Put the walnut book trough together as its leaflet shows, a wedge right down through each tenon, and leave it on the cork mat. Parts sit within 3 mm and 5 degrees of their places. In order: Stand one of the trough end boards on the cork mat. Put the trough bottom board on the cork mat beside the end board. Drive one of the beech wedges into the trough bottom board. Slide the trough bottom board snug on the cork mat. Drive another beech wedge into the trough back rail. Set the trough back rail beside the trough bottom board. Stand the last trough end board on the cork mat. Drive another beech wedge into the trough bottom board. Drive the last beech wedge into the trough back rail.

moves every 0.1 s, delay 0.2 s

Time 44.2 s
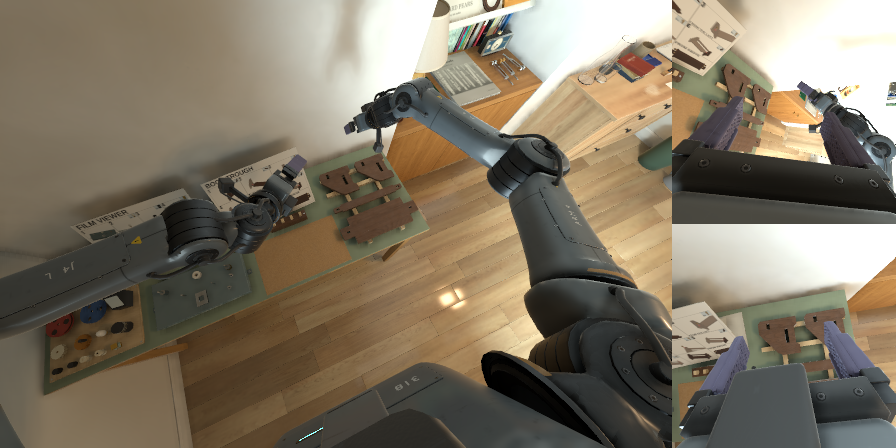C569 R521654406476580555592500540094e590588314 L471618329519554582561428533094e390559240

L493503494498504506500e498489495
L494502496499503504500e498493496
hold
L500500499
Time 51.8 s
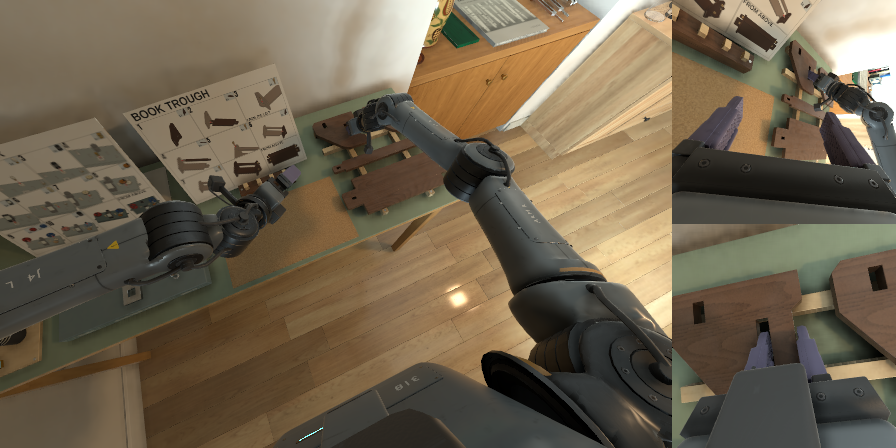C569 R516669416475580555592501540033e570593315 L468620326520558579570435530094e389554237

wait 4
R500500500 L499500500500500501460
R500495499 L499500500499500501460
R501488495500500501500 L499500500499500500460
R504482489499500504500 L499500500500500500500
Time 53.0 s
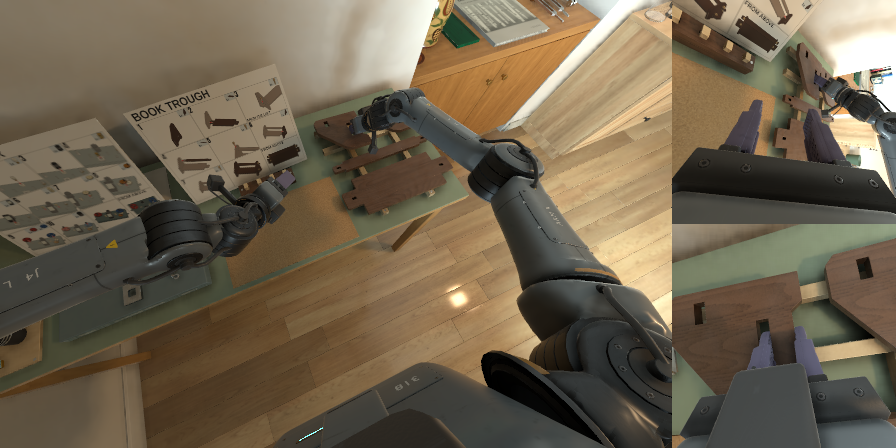C569 R518661409471579553592508539028e582592315 L467620326520559578571436531050e389553237

R502489451494500514500e546502479
R489490453494499515500e533503482
R473490457493499516500e519505487
R462491460493500516500e508507492
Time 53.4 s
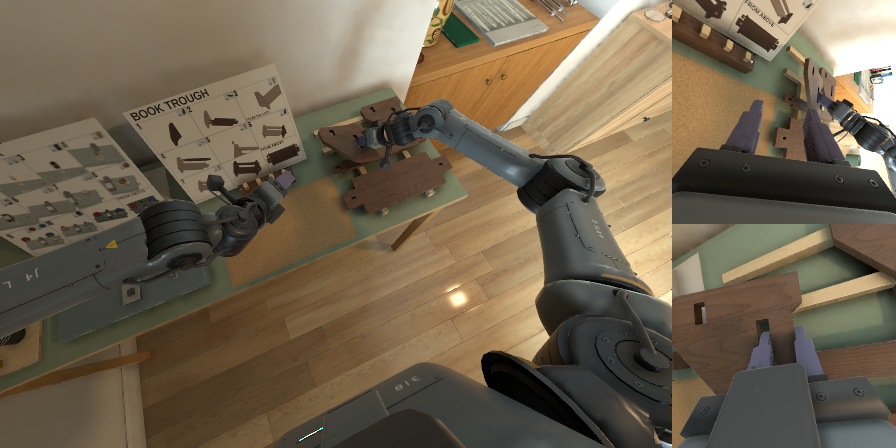C569 R522656387456576547588528537028e606592307 L467620326520559578570436531050e389553237

R457492460493500516500
R456491460494500516500
R456492460494499516500
R457492461493499516500
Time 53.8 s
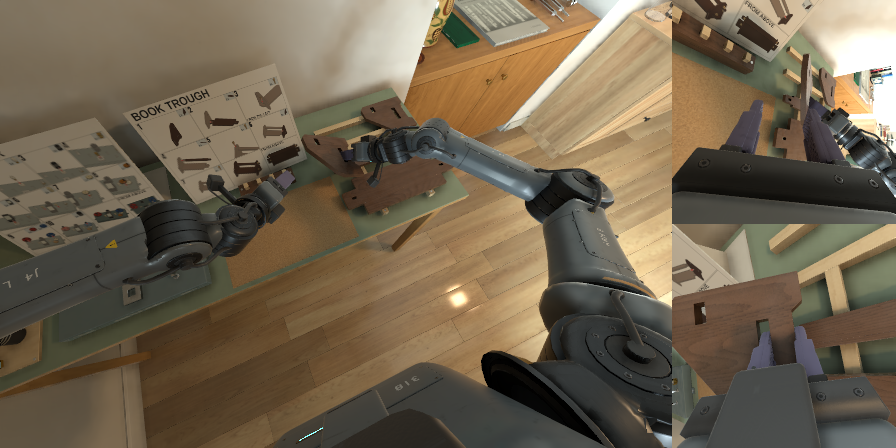C569 R503652367437567539577554533028e611597301 L467620326519559578571436531050e389553237

R460492464494500515500
R464492468495500513500e493514496
R474494477496500510500
R484496486497500506500
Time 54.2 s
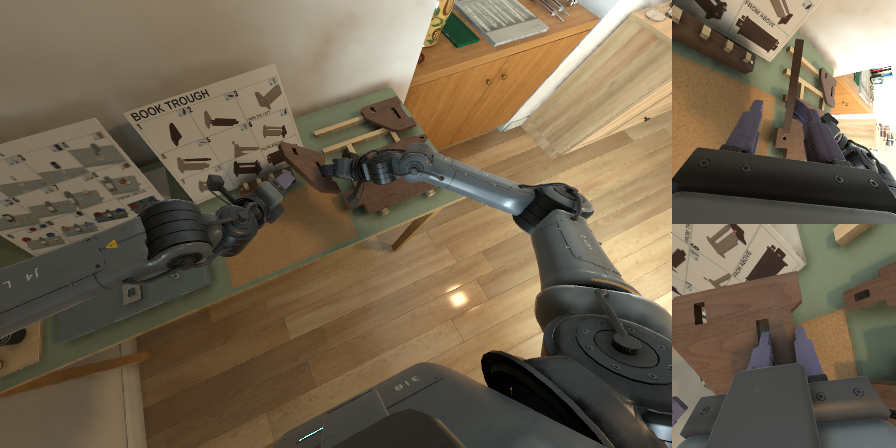C569 R487649353424556533565571527028e610603299 L467620326519559578571436531050e389553237

R493497493499499503500
R498499498
hold
hold
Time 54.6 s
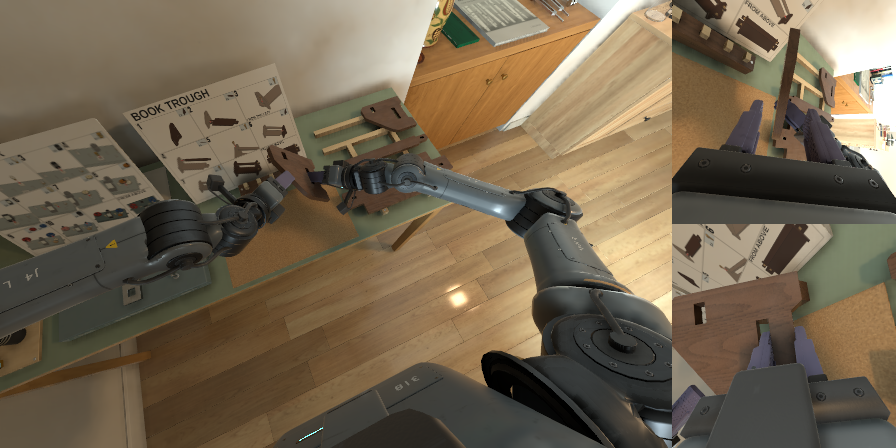C569 R481647347420551531559577526028e608606299 L467620326519559578571436531050e389553237

L501503504500500500494
L502507510
L504513517
L506518524501500499500
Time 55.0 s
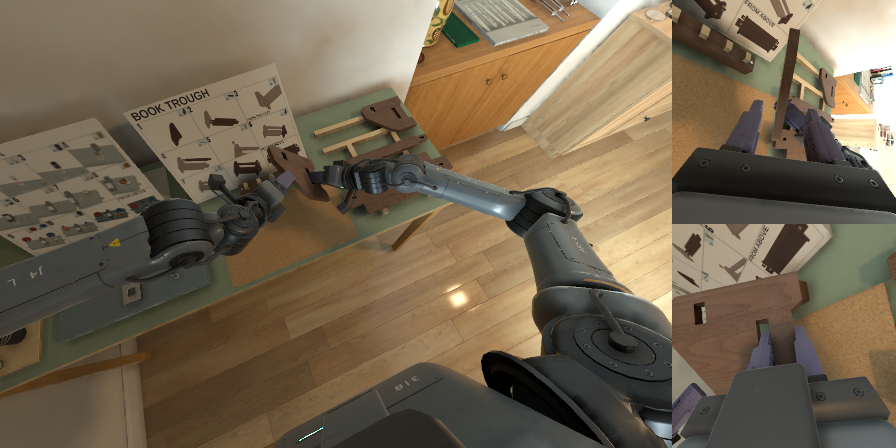C569 R481648347420551531559577525028e608606299 L467621327519559578571436531050e389554238

L507520528
L507520528
L506518524e515510516
L504514519
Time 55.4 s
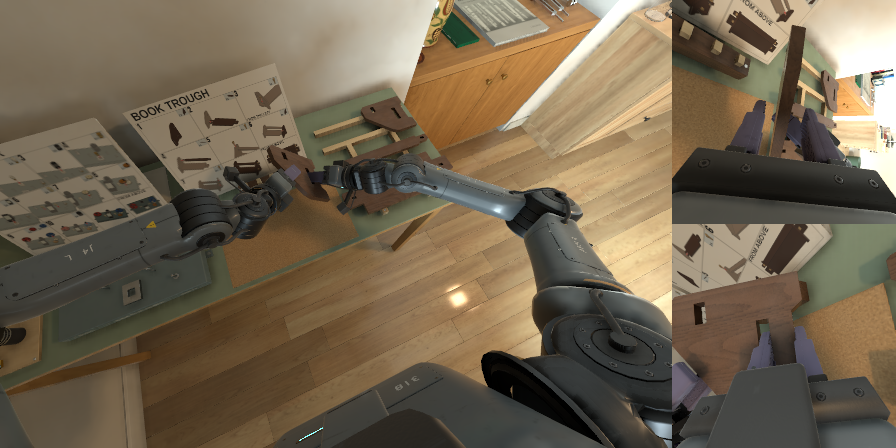C569 R481648347420552531559576526028e608606299 L470630340520558579570435530044e395561246

L502509512
L501505506
hold
L501500501500500499500
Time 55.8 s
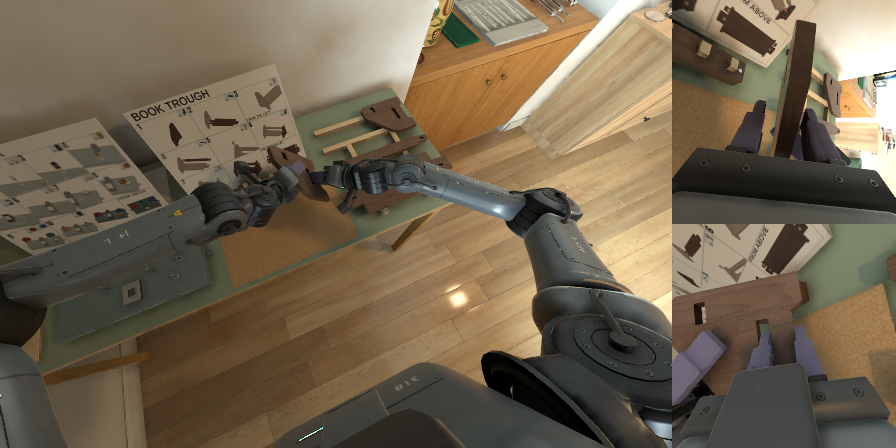C569 R481648347420552531559576526028e608606299 L471634345520558579570435530044e399563249

L500500500500500499460
L500500500500500500460
L500500500500500500460
hold
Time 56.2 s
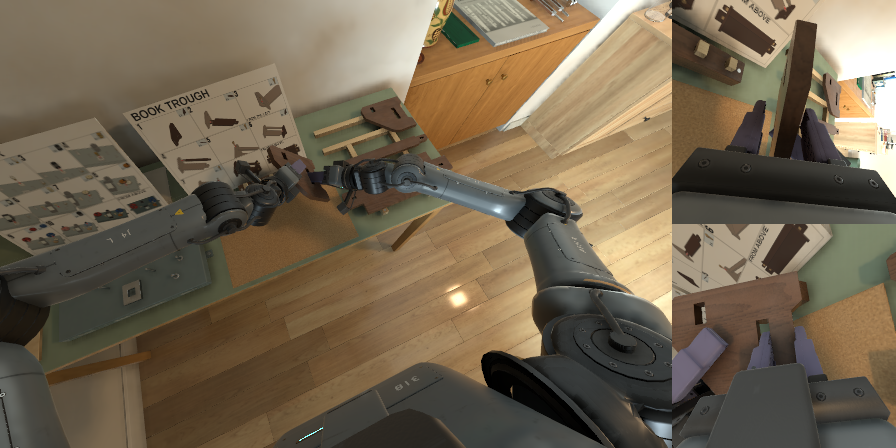C569 R481648347420552531559576526028e608606299 L472635346520558579570435530044e399564250

L500500500500500500461
hold
hold
hold
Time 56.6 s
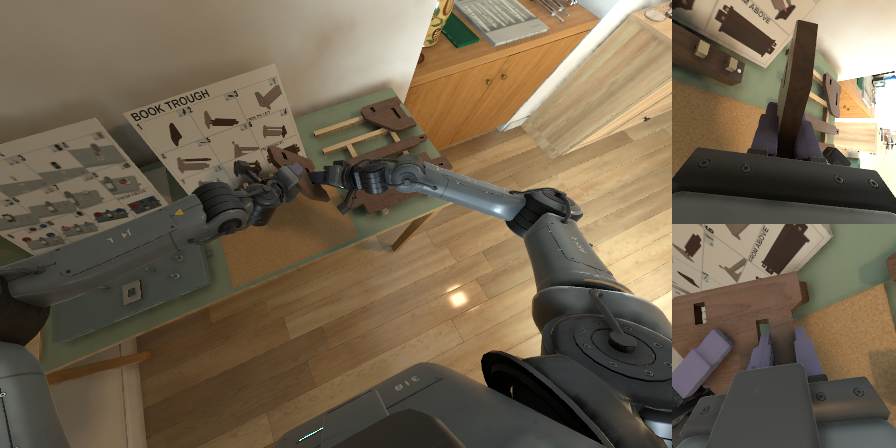C569 R481648347420551531559576526028e608606299 L472635346520558579570435530018e399564250

hold
hold
R500500500500500500510
R500500500500500500505 L500500500
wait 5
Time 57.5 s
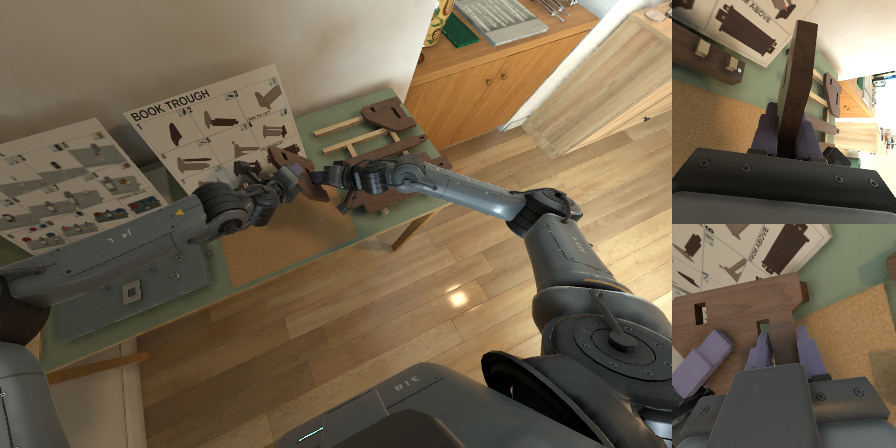C569 R481648347420551531559577526033e608606298 L472635346520558579570435530018e399564250

hold
R501499500
R504497499
R509494497
R515491494
R521488492
R526485490501500500500
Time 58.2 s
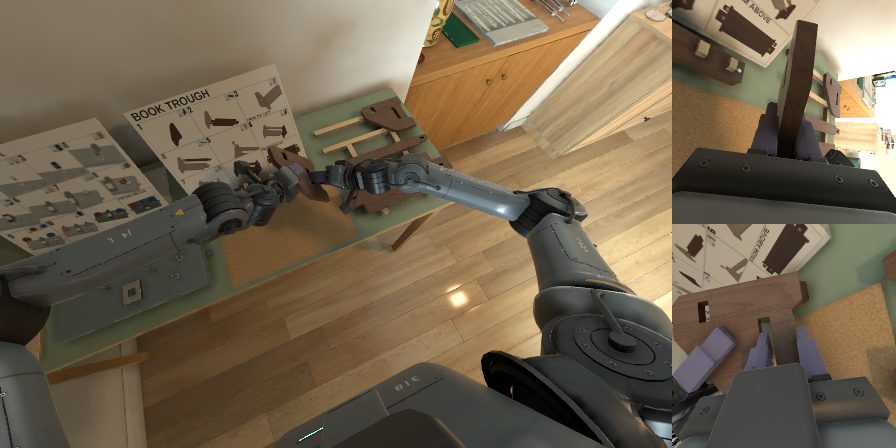C569 R483646346420551531559577525033e610605298 L472635346520558579570435530018e399564250

R529485490504498498521 L497500497500500501500
R531489491508496496500 L492501492499500503500
R530495494513494494500 L483504484497500506500
R529502496518492492500 L473506475496500510500e488487489
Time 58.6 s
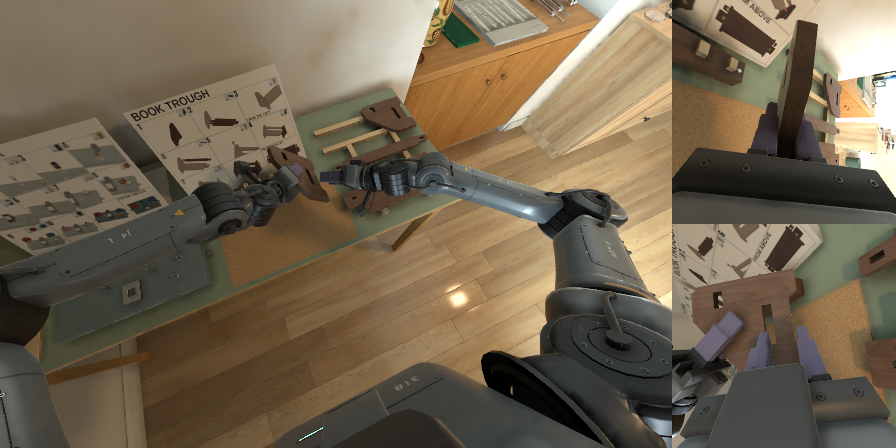C569 R494640342420552532560575528033e620599294 L471635345520558579570435530018e399564249

R528506497521490490500 L465507468495500514500
R527507498522490490500 L460508463493499515500
R527507499522490490500 L459509461493499516500
R527507499523490490500 L458509460493500516500e488485484
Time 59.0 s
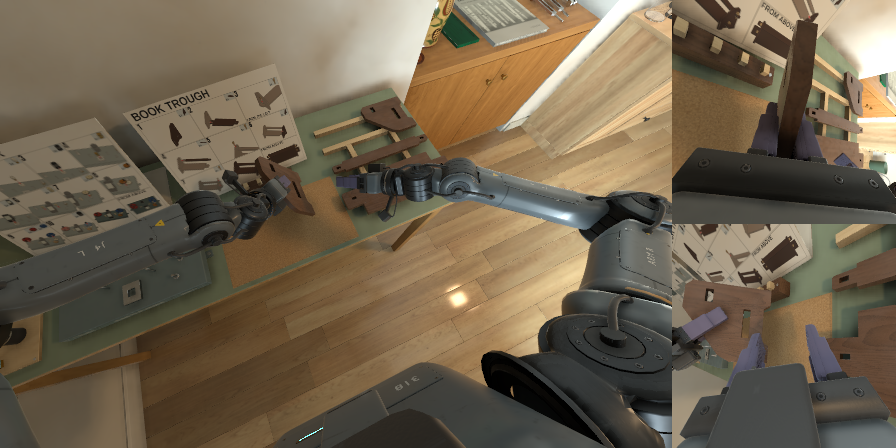C569 R507640340423552536563557553054e631590288 L460637335511565575579448533018e394559244

R527507498523490490500 L457509460493500517500e489484482
R527507498522490490500 L457508460492500517500e490488483
R527506499522490489500 L459508462493500516500e492490486
R527506499523490489500 L462507465494499514500
